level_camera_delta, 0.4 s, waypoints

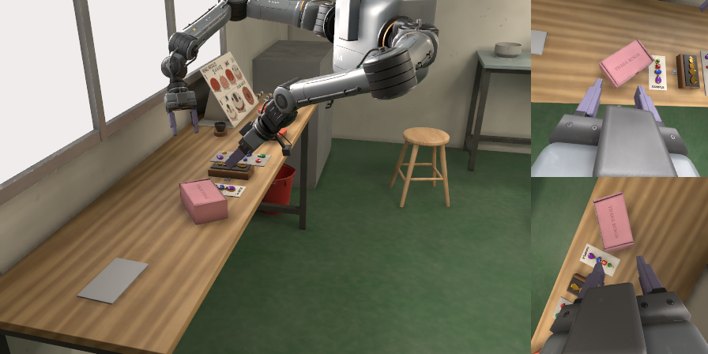R -265 548 1549, 18 87 -47, -94 1 -34, 60. L -93 562 1341, -63 74 24, 36 0 93, 60. Base. Camera 767, 0 42 91, 100 1 0

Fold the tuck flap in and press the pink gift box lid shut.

R500500500500500500500 L504494497500500500500
